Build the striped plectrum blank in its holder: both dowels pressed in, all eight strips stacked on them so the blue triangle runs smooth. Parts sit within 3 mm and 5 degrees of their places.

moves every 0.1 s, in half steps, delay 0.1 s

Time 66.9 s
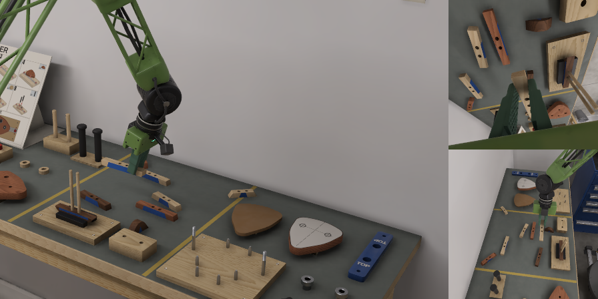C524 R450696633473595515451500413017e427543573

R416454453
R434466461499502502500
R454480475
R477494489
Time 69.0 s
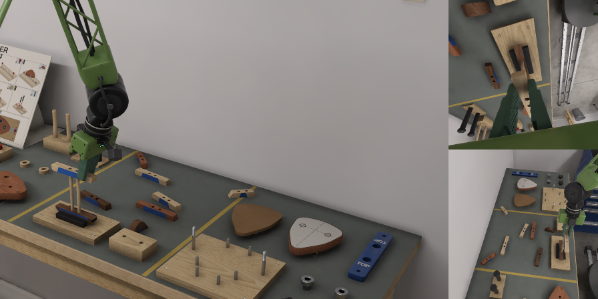C524 R425694615473595515450500414017e411530563

R500576500
R502580501
R503578499
R501562498
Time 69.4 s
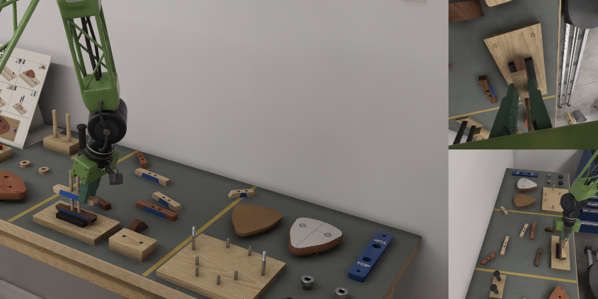C524 R425711615473595515450500414017e419539573

R500542500
R500520500
R500506500
hold
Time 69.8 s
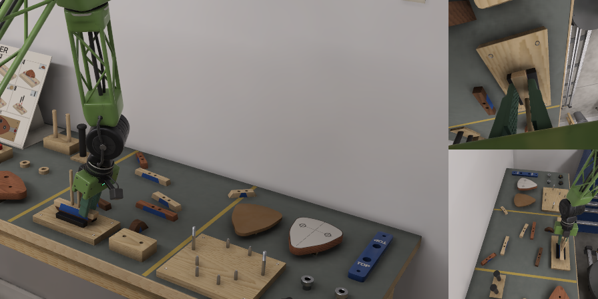C524 R425718615473595515450500414017e424546580

hold
R500502500500500500514
hold
hold
hold
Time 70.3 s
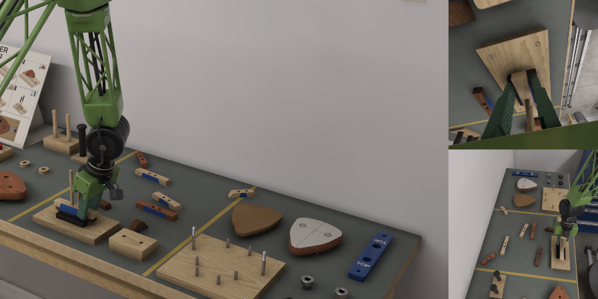C524 R425718615473595515450500414032e424547580

hold
hold
R500472500
R507448504
R535444515501502498500
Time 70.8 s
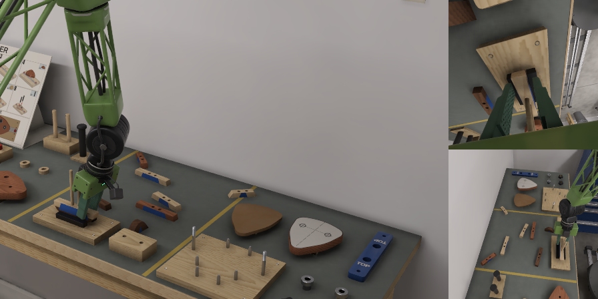C524 R425717615473595515450499414032e423545579

R569464531499502497500
R593490543497504496500
R600512546
R602528550499504497500
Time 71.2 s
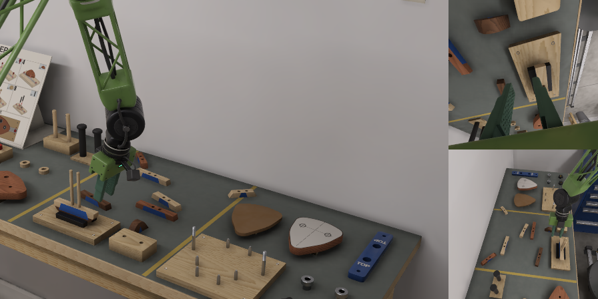C524 R437708621475596515448500414032e424542574

R603530548499504497500
R600532546499504497500
R596536545498502495500
R568538533
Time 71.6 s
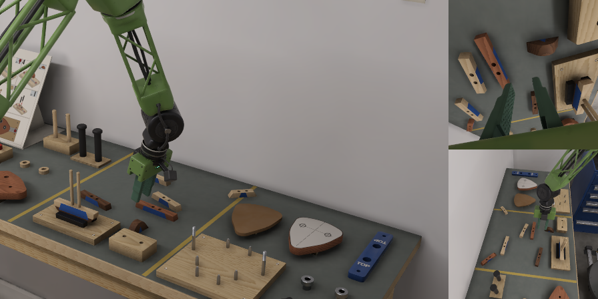C524 R459714631477596514446499416032e437553579

R540534519501502498500
R518522509
hold
hold
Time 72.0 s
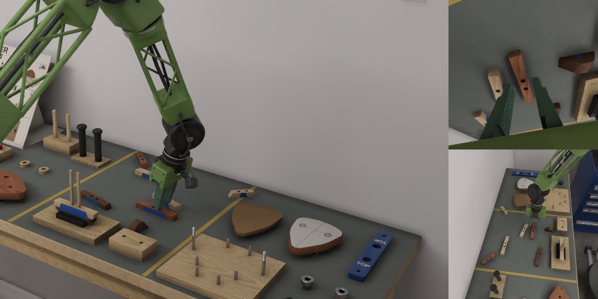C524 R470721636478596514445499416032e444561583

hold
hold
R500516500
R500530500
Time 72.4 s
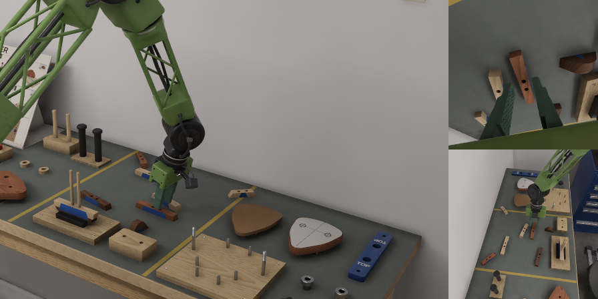C524 R469721636478597514445500416032e444561583

R502536501
R501528498
R501516498
R500506500
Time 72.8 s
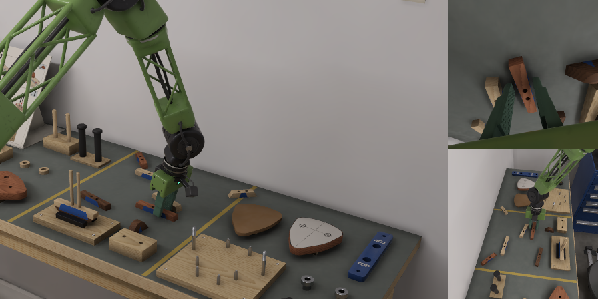C524 R470727636478597514445500416032e446565585

hold
R500500500498502499468
hold
R500498500500500500500
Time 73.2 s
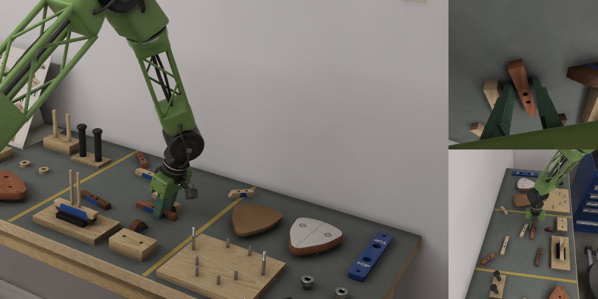C524 R470728636478597514445500417031e446566586

R500500500
hold
hold
hold
